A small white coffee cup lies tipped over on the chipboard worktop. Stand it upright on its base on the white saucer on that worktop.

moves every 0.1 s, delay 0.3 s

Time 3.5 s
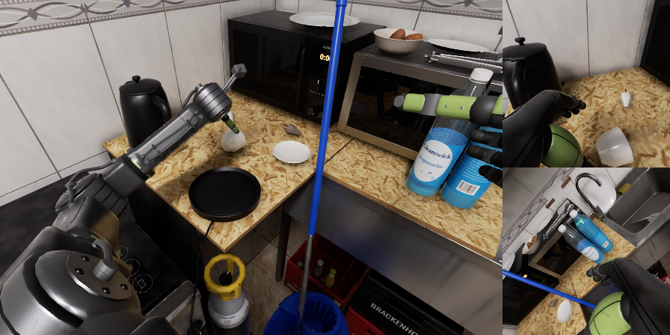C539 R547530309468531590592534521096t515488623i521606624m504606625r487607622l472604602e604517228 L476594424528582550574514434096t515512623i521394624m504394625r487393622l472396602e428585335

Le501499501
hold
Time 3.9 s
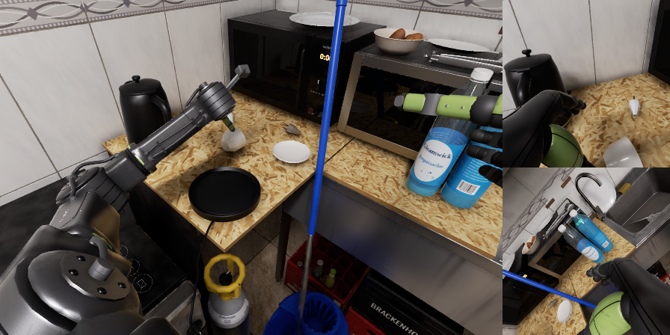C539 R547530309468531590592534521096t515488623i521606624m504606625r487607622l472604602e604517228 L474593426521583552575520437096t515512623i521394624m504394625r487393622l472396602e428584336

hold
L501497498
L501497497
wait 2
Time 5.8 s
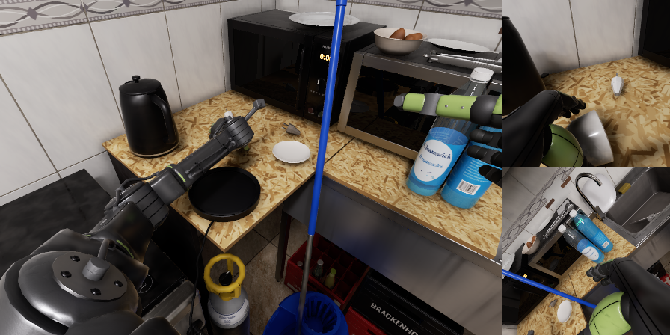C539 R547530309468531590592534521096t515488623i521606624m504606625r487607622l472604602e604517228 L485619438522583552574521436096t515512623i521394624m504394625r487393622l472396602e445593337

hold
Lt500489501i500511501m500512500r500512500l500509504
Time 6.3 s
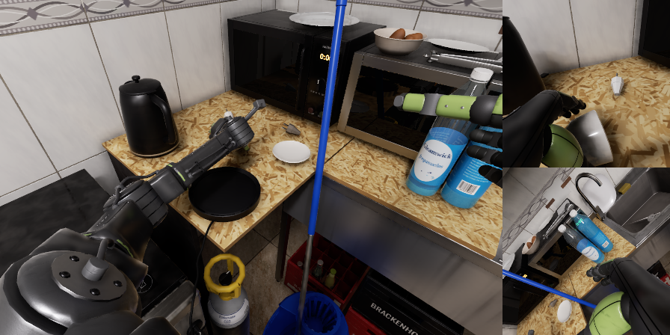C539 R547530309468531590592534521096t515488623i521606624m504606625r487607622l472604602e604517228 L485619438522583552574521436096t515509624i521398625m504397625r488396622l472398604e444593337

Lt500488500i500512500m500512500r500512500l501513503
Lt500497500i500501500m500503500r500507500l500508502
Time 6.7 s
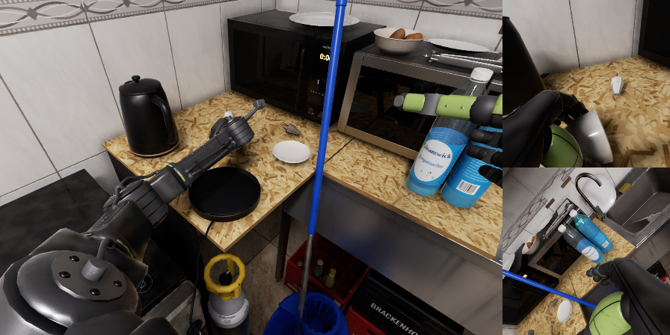C539 R547530309468531590592534521096t515488623i521606624m504606625r487607622l472604602e604517228 L485619438522583552574521436066t515494624i521413625m504414625r488414622l473411608e444593337

Lt502468496i499517499m500506499
Lt502471496m500507499
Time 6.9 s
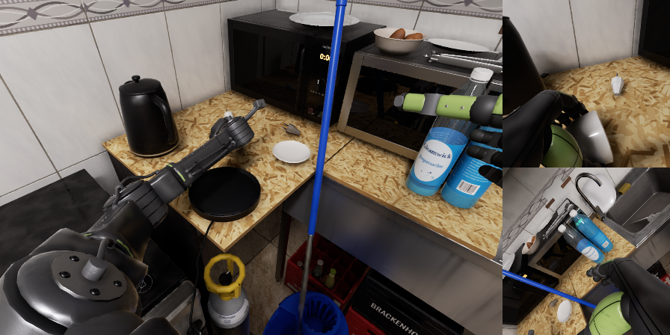C539 R547530309468531590592534521096t515488623i521606624m504606625r487607622l472604602e604517228 L485619438522583552574521436067t515494624i521412625m504413625r488416622l472414609e444593337

L499495498501501499500t502469494i499521498m500511498r500503500l500503500
L499488498502503498500i500522498r500504500l500504500
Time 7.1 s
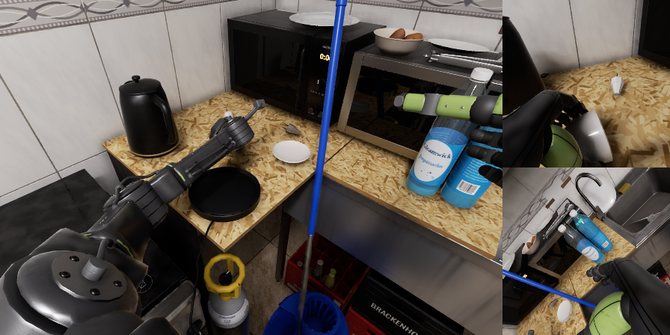C539 R547530309468531590592534521096t515488623i521606624m504606625r487607622l472604602e604517228 L485619438522583552574521436064t515491625i521412625m504412626r488416622l472413609e444593337

L498486498504507495500r500504500
L498489498505511492500t502469495r500504499
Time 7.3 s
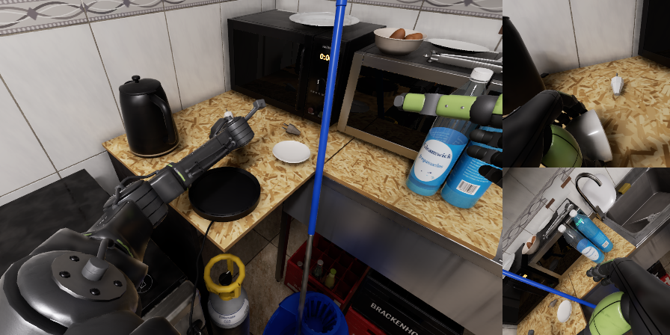C539 R547530309468531590592534521096t515488623i521606624m504606625r487607622l472604602e604517228 L485618438523582552573520435064t515491625i521412625m504413625r487416622l473415610e444593337

L497493497507514489500r500504499
L497496497508516488500
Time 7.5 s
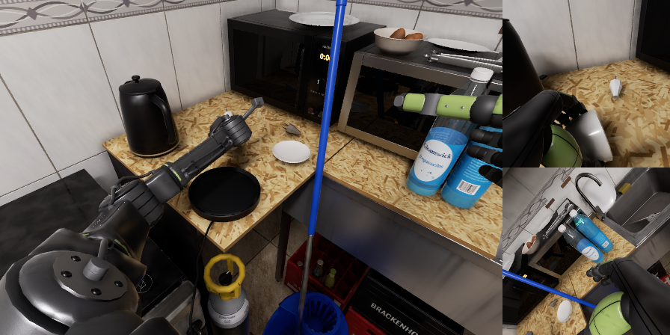C539 R547530309468531590592534521096t515488623i521606624m504606625r487607622l472604602e604517228 L484616438528580553571520433063t515491624i521412625m504413625r487418622l473417610e440592336

L497498497508516488500
L497498498508516487500
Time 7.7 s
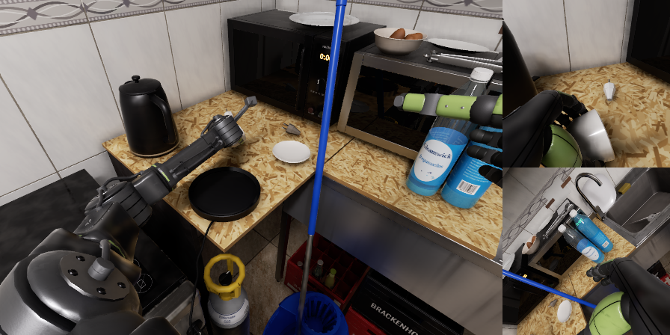C539 R547530309468531590592534521096t515488623i521606624m504606625r487607622l472604602e604517228 L484615438539575553565518426063t515491624i521413625m504414625r487419621l473417609e434592334

L497500498508515488500
L497503498507513490500
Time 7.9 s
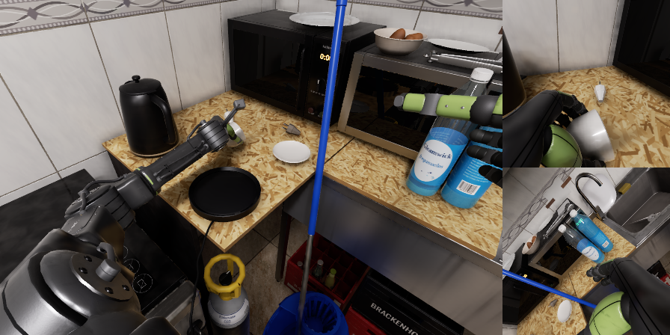C539 R547530309468531590592534521096t515488623i521606624m504606625r487607622l472604602e604517228 L484615438552568552557517420063t515491624i521413625m504414625r487419621l473417609e428592331

L498506498506510492500
L499508498504506495500
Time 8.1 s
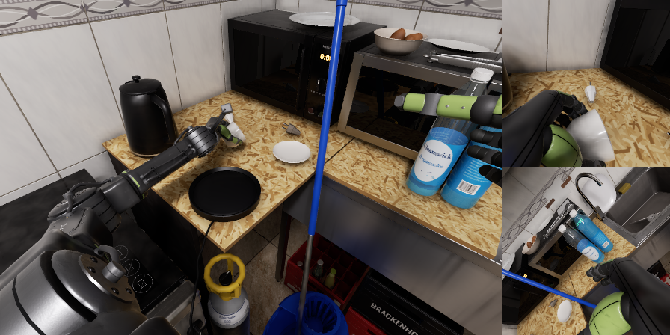C539 R547530309468531590592534521096t515488623i521606624m504606625r487607622l472604602e604517228 L484615438564560549549517415063t515491624i521413625m504414625r487419621l473417609e423591329

L500507498502503498500
L500503498
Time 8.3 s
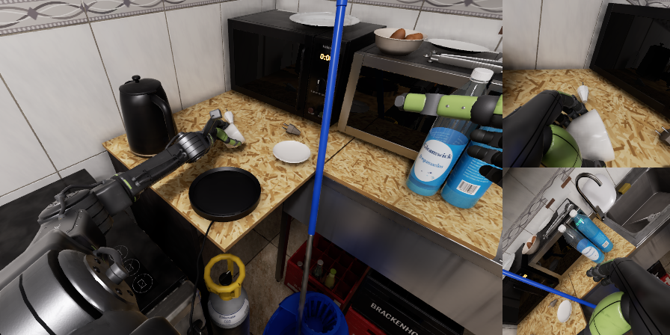C539 R547530309468531590592534521096t515488623i521606624m504606625r487607622l472604602e604517228 L484616437571553546543518412063t515491624i521413625m504414625r487419621l473417609e422591328

R500499498 L500499498500500500500
hold
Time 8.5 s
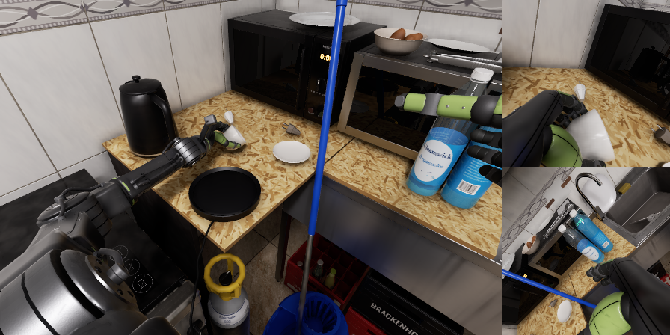C539 R547530309468531590592534521096t515488623i521606624m504606625r487607622l472604602e604517228 L484619437573551544541518411063t515491624i521413625m504414625r487419621l473417609e422592327

hold
Lt501484499i500510500m500505500r500502500
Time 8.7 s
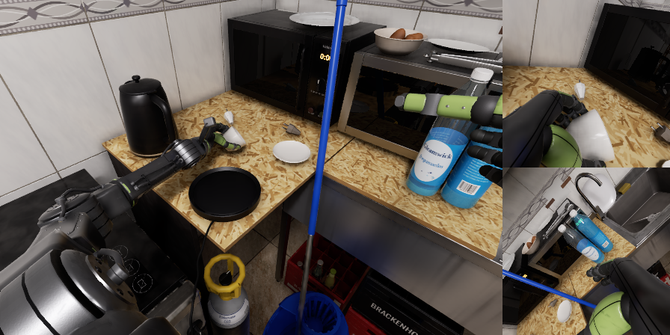C539 R547530309468531590592534521096t515488623i521606624m504606625r487607622l472604602e604517228 L484619437573551544541518411063t515491624i521413625m504414625r487419621l473417609e422592327

Lt501500500i500501500m500501500r500501500
Lt500502500i500498500m500498500r500498500l500498500
Lt500503500i500496500m500495500r500495500l500496500
L500497499499499502500t500511500i500489500m500489500r500486500l500491499
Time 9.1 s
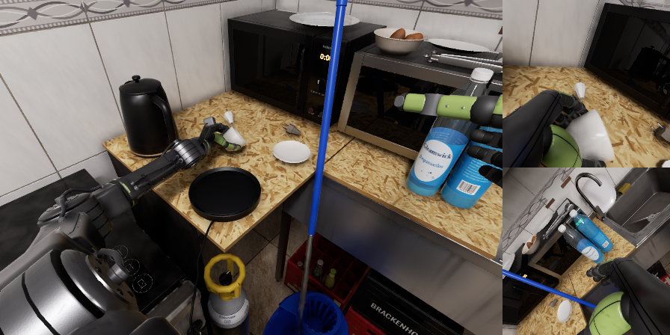C539 R547530309468531590592534521096t515488623i521606624m504606625r487607622l472604602e604517228 L484619437573551544541518411064t515492625i521412625m504413625r487419621l473417609e422592327

L501497499498498505500t500520497i500483498m500482500r500476500l500484494
L503497499497496509500t500516498i500487499l501488495
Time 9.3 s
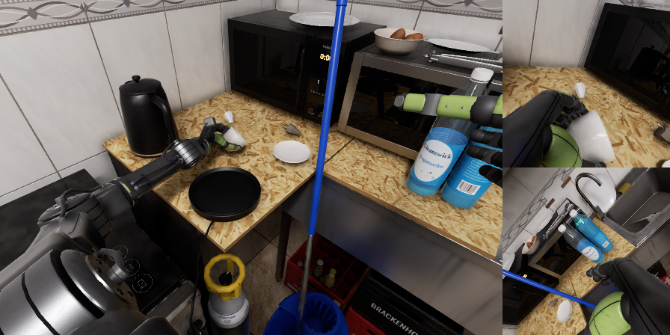C539 R547530309468531590592534521096t515488623i521606624m504606625r487607622l472604602e604517228 L484619437573551544541518411068t515494624i521411625m504412625r487418621l472416609e422592327

L503496499495494514500t500508499l500489495
L503495499493492518500l500496498e509490512
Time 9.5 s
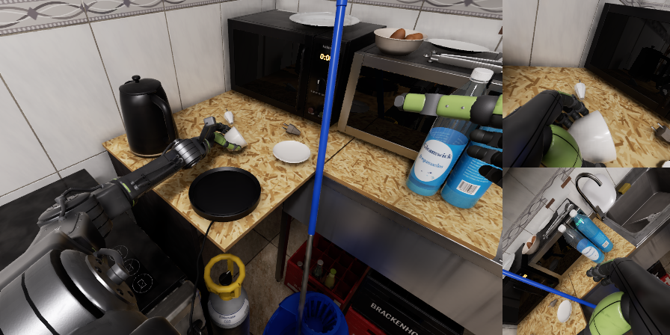C539 R547530309468531590592534521096t515488623i521606624m504606625r487607622l472604602e604517228 L484619437572553545542518411082t515501625i521404625m504405625r487409622l472410609e422591328

L504494499493491520500l499497498e515491514
L504494499492490521500
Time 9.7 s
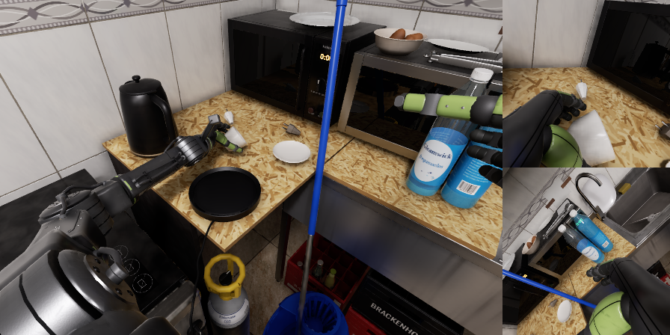C539 R547530309468531590592534521096t515488623i521606624m504606625r487607622l472604602e604517228 L484619437566560545544519412096t515513623i521394624m504394625r487394622l473400605e423590329

L504495500492490521500l500499500
L504497500492490521500l500501501
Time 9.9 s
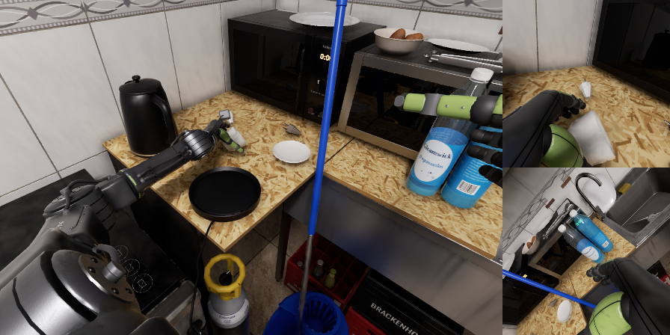C539 R547530309468531590592534521096t515488623i521606624m504606625r487607622l472604602e604517228 L484618438553571546546521414096t515513623i521394624m504394625r487393621l472397603e426588332

L505498500492490521500l500501501
L505498500492490522500l500499500
